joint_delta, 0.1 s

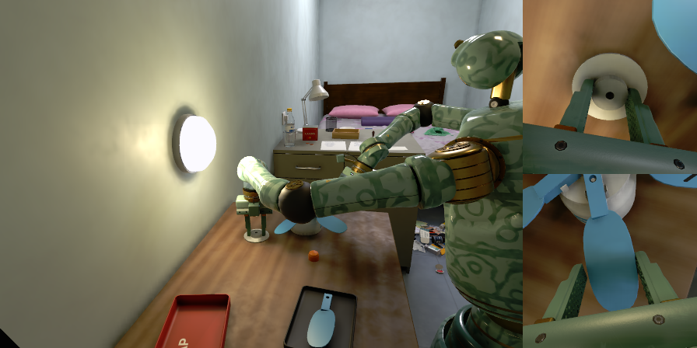R joints 108 15 -108 106 -123 50 23, 489 86 850, 23 51 -83, 91 -42 -1, 55. L joints 85 44 -73 69 -138 107 127, 617 349 799, 0 0 -100, -67 -74 0, 36. Torso joints 215. Base. Camera -99 898 1317, 73 -59 -34, -64 -76 -5

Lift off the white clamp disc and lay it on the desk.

L501498499497500501499519 B500500500
